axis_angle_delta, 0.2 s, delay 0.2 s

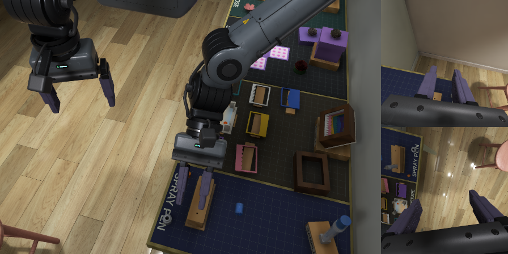R 459 41 303, 1 3 -100, 40 -91 -2, 94. L 545 279 185, 76 4 -64, 5 -100 0, 32. Base. Camera 781 341 752, -57 -16 -81, -27 96 0

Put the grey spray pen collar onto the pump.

left position: 0.0 -1.0 -0.6; rotation: 0.27 0.73 -0.62 3.1; gripper: 3.6
base: 0.0 0.0 0.0
